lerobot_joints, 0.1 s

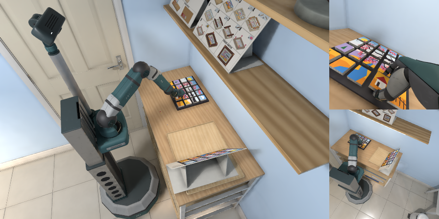R joints -23 52 100 -10 32, 620 270 47, -3 33 -94, 100 -4 -5, 30, tips 15 15 125, 15 76 125, 6 44 67. Torso joints 677. Base. Camera 178 -784 1227, 19 62 -76, 93 -35 -6
{"j1.pos": -22.8, "j2.pos": 52.2, "j3.pos": 99.6, "j4.pos": -10.3, "j5.pos": 32.4, "grip.pos": 31, "thumb_x.pos": 14.8, "thumb_y.pos": 15.3, "thumb_z.pos": 124.7, "index_x.pos": 14.7, "index_y.pos": 76.3, "index_z.pos": 125.4, "middle_x.pos": 6.4, "middle_y.pos": 43.5, "middle_z.pos": 67.0, "t1.pos": 677.2, "forward.pos": 0.0, "left.pos": 0.0, "turn_left.pos": 0.0}

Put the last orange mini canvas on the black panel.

{"j1.pos": -23.1, "j2.pos": 52.6, "j3.pos": 99.5, "j4.pos": -10.7, "j5.pos": 32.6, "grip.pos": 16, "thumb_x.pos": 15.0, "thumb_y.pos": 21.0, "thumb_z.pos": 124.3, "index_x.pos": 15.2, "index_y.pos": 70.9, "index_z.pos": 124.9, "middle_x.pos": 6.4, "middle_y.pos": 43.5, "middle_z.pos": 66.9, "t1.pos": 677.2, "forward.pos": 0.1, "left.pos": 0.0, "turn_left.pos": 0.0}
